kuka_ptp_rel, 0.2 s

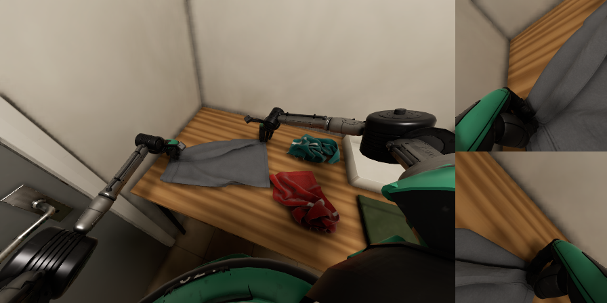R joints 72 50 -95 69 53 -47 63, 598 -383 26, -10 5 -99, 90 -41 -11, 0, tips 14 47 121, 17 59 125, 5 57 124, -12 52 122, -28 55 109. L joints 42 12 -40 65 27 -57 8, 608 51 26, -5 3 -100, -92 38 6, 0, tips 18 -47 121, 16 -62 125, 4 -59 124, -12 -55 122, -28 -57 109. Torso joints 332. Base. Head -17 46. Camera 110 -47 589, 63 -19 -76, -30 -96 0

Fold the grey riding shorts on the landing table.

R: PTP_REL {A1 0.00, A2 0.04, A3 0.00, A4 0.05, A5 -0.01, A6 0.01, A7 0.01}
R: SET_thumb({thumb_x -0.7, thumb_y -4.2, thumb_z 3.2})
R: SET_index({index_x -0.1, index_y 1.7, index_z 0.4})
R: SET_ring({ring_x 0.0, ring_y 2.1, ring_z 0.0})
R: SET_little({little_x 0.0, little_y 1.0, little_z 0.0})
L: PTP_REL {A1 -0.01, A2 -0.01, A3 0.15, A4 -0.15, A5 0.46, A6 0.12, A7 -0.31}
L: SET_thumb({thumb_x -0.1, thumb_y 3.1, thumb_z 2.7})
L: SET_index({index_x 0.1, index_y -2.2, index_z 1.1})
L: SET_middle({middle_x -0.8, middle_y -2.5, middle_z 0.2})
L: SET_ring({ring_x 0.0, ring_y -1.2, ring_z 0.1})
L: SET_little({little_x -0.1, little_y -1.0, little_z 0.0})
